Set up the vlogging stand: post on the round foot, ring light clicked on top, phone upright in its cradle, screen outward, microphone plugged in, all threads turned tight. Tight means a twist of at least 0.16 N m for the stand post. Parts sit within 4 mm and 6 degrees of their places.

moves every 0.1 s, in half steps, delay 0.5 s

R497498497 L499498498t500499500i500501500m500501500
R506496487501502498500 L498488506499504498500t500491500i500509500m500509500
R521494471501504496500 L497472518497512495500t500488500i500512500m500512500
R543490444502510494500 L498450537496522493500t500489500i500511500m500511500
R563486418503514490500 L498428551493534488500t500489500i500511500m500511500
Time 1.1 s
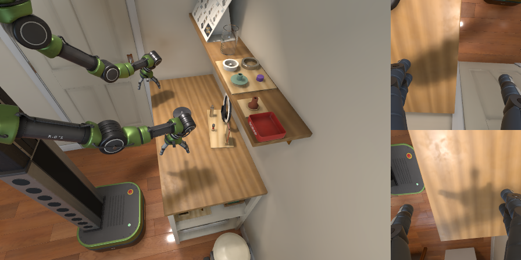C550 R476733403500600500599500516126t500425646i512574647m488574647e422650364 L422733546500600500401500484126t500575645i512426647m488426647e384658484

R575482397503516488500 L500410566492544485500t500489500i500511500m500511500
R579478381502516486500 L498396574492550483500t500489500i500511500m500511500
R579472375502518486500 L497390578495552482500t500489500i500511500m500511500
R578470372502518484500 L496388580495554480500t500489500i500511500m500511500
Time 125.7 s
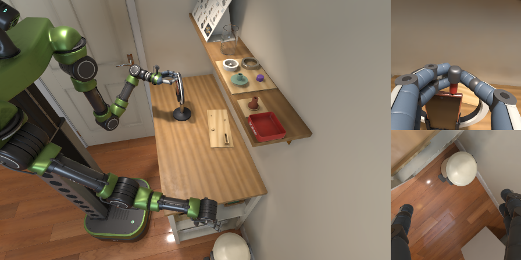C550 R517764317529595494589471464126t500425646i512574647m488574647e431694328 L475685508596513525525503403010t500513643i512484646m488487645e373722452

L498512500
L498514500
L500518502
L500522502
L502526504
L502530504t500469481i500527487m500524488
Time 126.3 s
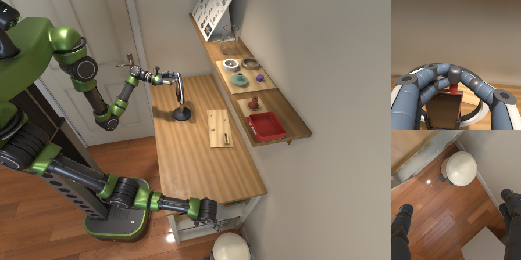C550 R517764317529595494589471464126t500425646i512574647m488574647e431694328 L475687508596513525525503403010t500513643i512484646m488487645e373722451

L502530506
L502530506
hold
hold
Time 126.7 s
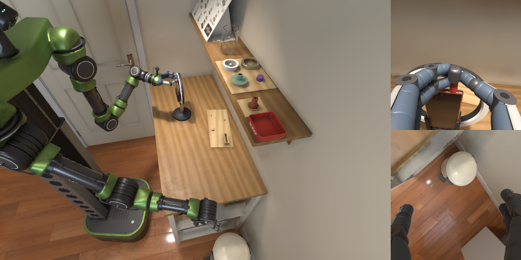C550 R517764317529595494588471464126t500425646i512574647m488574647e432694328 L475687508596512525525504403010t500513643i512484646m488487645e373722451

L504522508
L506514508
L506506508
L506500506
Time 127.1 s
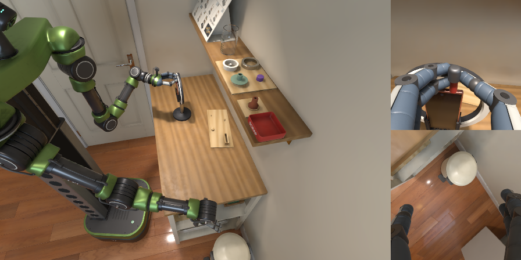C550 R517764317529595495588471464126t500425646i512574647m488574647e432694328 L475687507596511525525504403010t500512643i512484646m488487645e372722451

hold
L500502504498500502500
hold
hold
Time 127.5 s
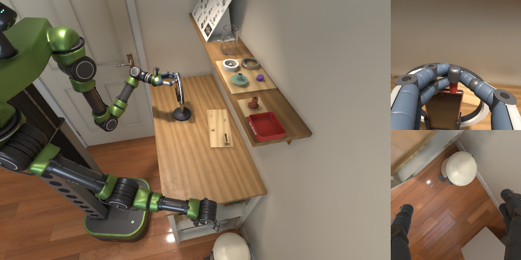C550 R517764317529595494588471464126t500425646i512574647m488574647e432694328 L475687508596512525525504403010t500512643i512484646m488487645e373722451

L498502500
L498500500
hold
hold
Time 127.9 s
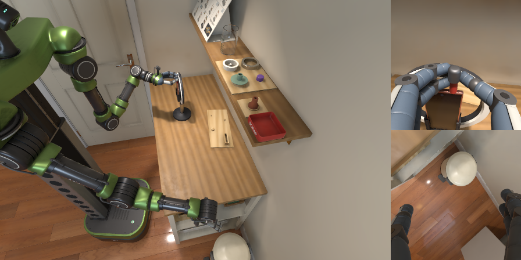C550 R517764317529595494589471464126t500425646i512574647m488574647e432694328 L476687509596514525525503403010t500512643i512484646m488486645e373722452

hold
L498498500
hold
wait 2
Lt500471482i500526487m500524488
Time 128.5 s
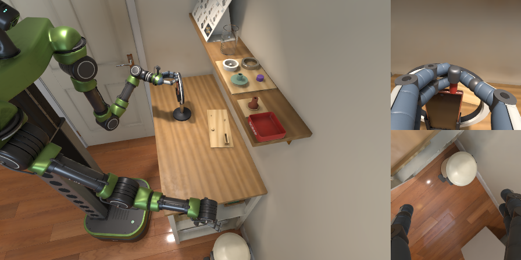C550 R517764317529595494589471464126t500425646i512574647m488574647e431694328 L476687509596514525525503403010t500512643i512484646m488486645e373722452

L496500500t500485493i500513495m500512495
Lt500501500i500500501m500500501
L496502500t500502500i500499500m500499500
Lt500502500i500498500m500498500
Lt500503500i500497499m500497499
Lt500510501i500491500m500490500
Lt500519502i500481500m500482501
Lt500528501i500471499m500476501
Li500479499
